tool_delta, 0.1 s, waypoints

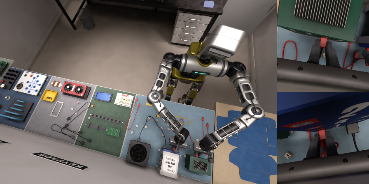R 213 1029 -65, -11 89 -44, -97 0 24, 14. L 357 988 -99, -10 89 -44, -97 0 24, 14. Base. Camera 1935, -5 94 34, 100 5 0

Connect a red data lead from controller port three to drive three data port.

R513500507500502500486 L513499507499503500486 B500500500
